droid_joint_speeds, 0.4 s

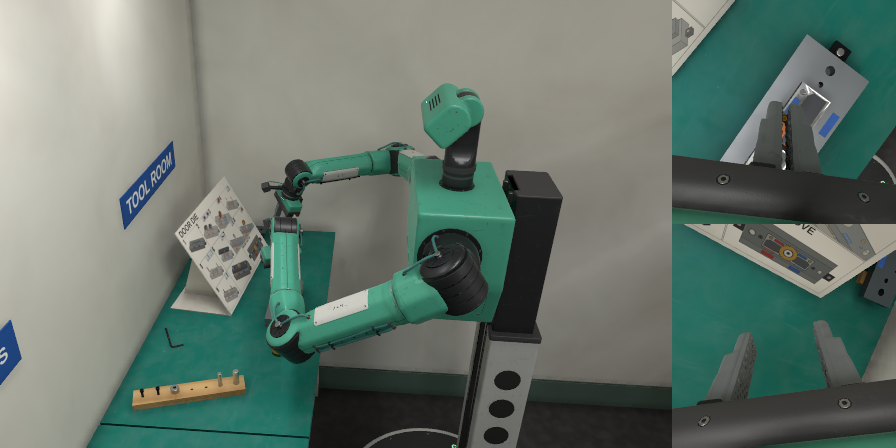R joints 36 74 -41 113 -122 81 0, 549 -485 153, 33 -16 -93, 50 -80 32, 48. L joints 56 -6 -72 85 -133 83 17, 515 -237 107, 17 -35 -92, -89 -45 1, 4. Torso joints 673. Base. Camera 247 1253 1071, 6 -88 -46, -100 -8 3

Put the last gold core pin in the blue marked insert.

[0.00, 0.00, 0.00, 0.00, 0.00, 0.00, 0.00, 0.56, -0.07, -0.10, -0.10, -0.16, -0.06, -0.17, -0.11, 1.00, 0.002, 0.000, 0.000, 0.000]
